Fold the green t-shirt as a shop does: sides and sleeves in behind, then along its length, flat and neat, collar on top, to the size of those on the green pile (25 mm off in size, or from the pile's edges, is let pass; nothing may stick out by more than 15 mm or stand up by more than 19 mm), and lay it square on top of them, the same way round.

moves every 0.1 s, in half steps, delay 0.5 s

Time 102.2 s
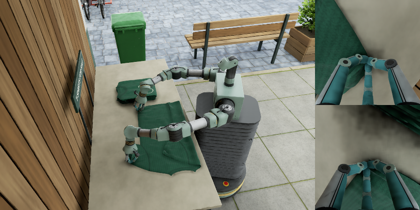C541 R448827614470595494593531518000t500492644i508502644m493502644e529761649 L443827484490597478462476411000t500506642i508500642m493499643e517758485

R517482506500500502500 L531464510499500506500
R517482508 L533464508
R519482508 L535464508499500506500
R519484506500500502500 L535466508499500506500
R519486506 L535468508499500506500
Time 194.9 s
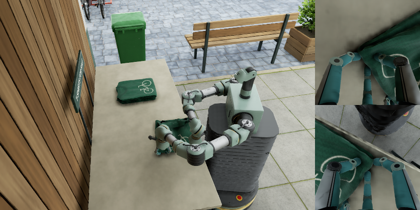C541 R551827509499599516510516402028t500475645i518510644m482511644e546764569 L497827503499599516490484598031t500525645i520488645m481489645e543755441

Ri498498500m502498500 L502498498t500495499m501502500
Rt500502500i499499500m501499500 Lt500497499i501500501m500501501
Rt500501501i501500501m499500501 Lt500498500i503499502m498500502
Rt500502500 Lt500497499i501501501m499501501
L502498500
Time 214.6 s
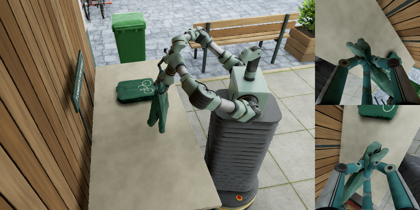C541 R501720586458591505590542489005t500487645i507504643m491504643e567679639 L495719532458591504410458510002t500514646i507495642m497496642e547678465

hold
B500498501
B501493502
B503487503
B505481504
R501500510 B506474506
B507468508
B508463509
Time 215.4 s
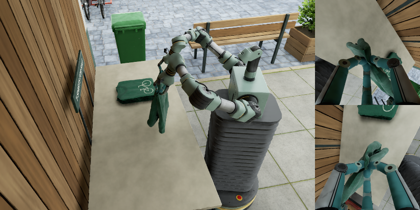C541 R502719585458591505590542489005t500487645i507504643m491504643e567679639 L495720532458591504410458510002t500514646i507495642m497496642e547678465

L506496503 B509458510
B510453511
B511448513
B512444514
B513441514
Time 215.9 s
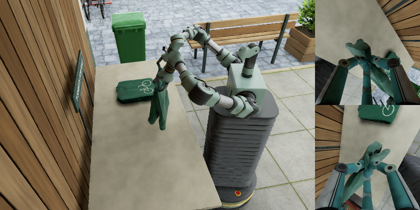C541 R499720594458591504590542491005t500487645i507504643m491504643e564679649 L494720540458591504410458508002t500514646i507495642m497496642e547678476

Rt500523486 B514438515
B515435516
B515433516
B515432516
B515431517
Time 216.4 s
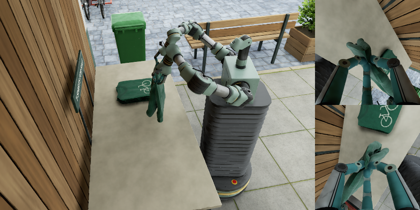C541 R495719614458591502591542495005t500487645i507504643m491504643e556679672 L492720560458591502409458504002t500514646i507495642m497496642e548678498

B516431517
B516431517
Lm522515480 B515432516
B515434516
B514436516
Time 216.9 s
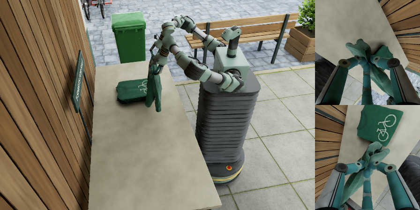C541 R486720642458591499591542500005t500487645i507504643m491504643e544679703 L486720588458591499409458499002t500514646i507495642m497496642e546678528

B514438515
B513441514
B512445514
B511449513
B510453511
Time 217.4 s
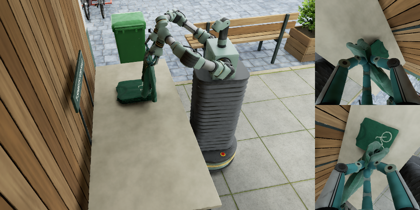C541 R475720670458591497591542506005t500487645i507504643m491504643e529679734 L479720616458591496410458493002t500514645i507495642m497495642e542678560

B509458510
B508464509
B507469508
B506475506
B504481504
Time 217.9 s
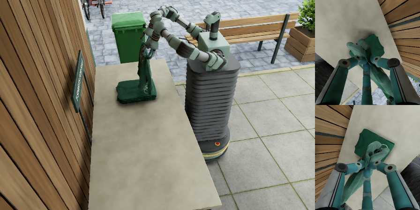C541 R465720693458591494590542511005t500487645i507504643m491504643e516679760 L472720640458591494410458488002t500514645i507496642m497495642e538678587

B503488503
B501494502
hold
hold
hold
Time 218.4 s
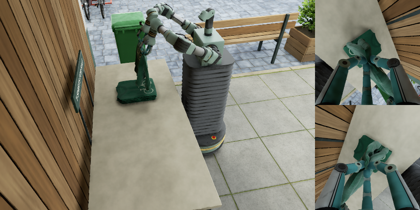C541 R458720707458591493590542514005t500487645i507504643m491504643e507679775 L466720653458591493411458485002t500514645i507496642m497495642e534678602

hold
hold
hold
hold
hold
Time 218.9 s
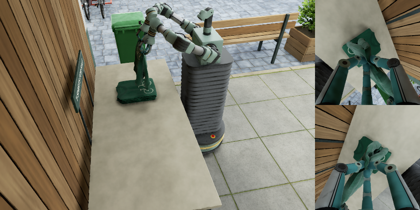C541 R457719708458591493590542514005t500487645i507504643m491504643e505679778 L466720655458591493411458485002t500514645i507496642m497495642e534678605

hold
hold
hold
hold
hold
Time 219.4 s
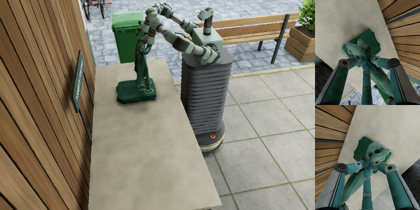C541 R457720709458591493590542514005t500487645i507504643m491504643e505679778 L465720655459591493411458485002t500514645i507496642m497495642e534678605

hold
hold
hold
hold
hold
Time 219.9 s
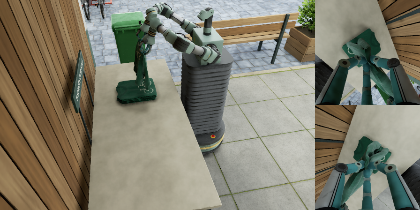C541 R457720708458591493590542514005t500487645i507504643m491504643e505679778 L466720655458591493411458485002t500514645i507496642m497495642e534678605

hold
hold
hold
R496496500500500502500 L496496498500500502500
R490498497500500504500 L488496497500500504500
R482498496499500506500 L482498496499500506500
